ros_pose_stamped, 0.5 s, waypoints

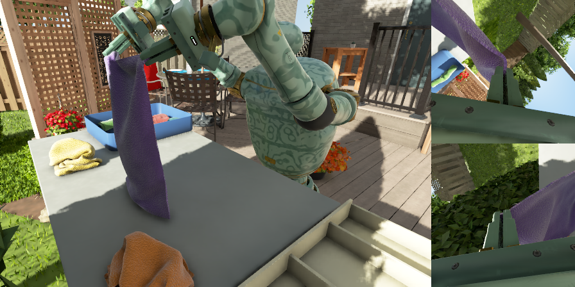R 759 -94 1191, 80 13 -59, -59 -1 -81, 3. L 752 128 1196, 56 -73 -39, 58 1 81, 3. Base. Camera 975 620 1232, -58 -72 -39, -78 62 1
right_pose: {position: {x: 0.7592, y: -0.0937, z: 1.1906}, orientation: {x: -0.653, y: 0.605, z: -0.280, w: 0.359}}
right_gripper: {position: 0.0029}
left_pose: {position: {x: 0.7523, y: 0.1278, z: 1.1957}, orientation: {x: 0.702, y: 0.450, z: 0.044, w: 0.550}}
left_gripper: {position: 0.0029}
base: {forward: 0.0000, left: 0.0000, turn_left: 0.000}

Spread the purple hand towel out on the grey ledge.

right_pose: {position: {x: 0.7146, y: -0.0979, z: 1.1305}, orientation: {x: -0.668, y: 0.630, z: -0.239, w: 0.316}}
right_gripper: {position: 0.0017}
left_pose: {position: {x: 0.7078, y: 0.1304, z: 1.1329}, orientation: {x: 0.705, y: 0.492, z: 0.005, w: 0.511}}
left_gripper: {position: 0.0005}
base: {forward: 0.0000, left: -0.0001, turn_left: 0.000}
